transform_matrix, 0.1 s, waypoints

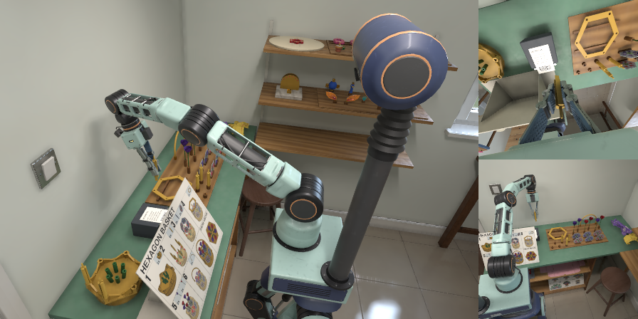R 567 -200 269, -35 -2 -94, 4 -100 0, 14. Base. Camera 141 705 970, 10 -83 -55, -99 -15 6
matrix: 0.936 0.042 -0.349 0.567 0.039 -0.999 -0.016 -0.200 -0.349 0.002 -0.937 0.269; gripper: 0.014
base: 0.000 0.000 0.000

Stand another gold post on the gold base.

matrix: 0.939 -0.010 -0.344 0.592 -0.008 -1.000 0.007 -0.066 -0.344 -0.004 -0.939 0.219; gripper: 0.000
base: 0.000 0.001 -0.001
